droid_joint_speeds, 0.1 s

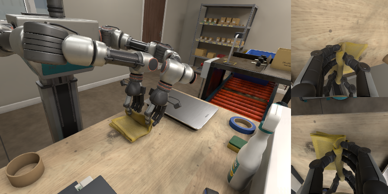R joints 97 -8 -106 71 -85 86 165, 490 100 53, 8 -18 -98, -5 98 -18, 8, tips 0 -14 146, 23 12 146, 0 12 147, -23 10 147. L joints 80 33 -84 76 -80 78 -47, 596 107 54, -8 -34 -94, 5 -94 34, 10, tips 0 14 146, 23 -7 146, 0 -14 147, -23 -9 147. Torso joints 707. Camera 912 -320 445, -56 68 -46, 74 67 8

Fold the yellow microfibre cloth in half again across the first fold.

[-0.03, -0.49, -0.25, -0.55, 0.01, 0.43, -0.13, 1.00, 0.000, 0.000, 0.000, 0.000, 0.000, 0.000, 0.000, 0.000, 0.000, 0.000, 0.000, 0.000, -0.23, 0.13, 0.14, -0.02, 0.21, -0.17, -0.28, 1.00, 0.000, 0.000, 0.000, 0.000, 0.000, 0.000, 0.000, 0.000, 0.000, 0.000, 0.000, 0.000, 0.000]
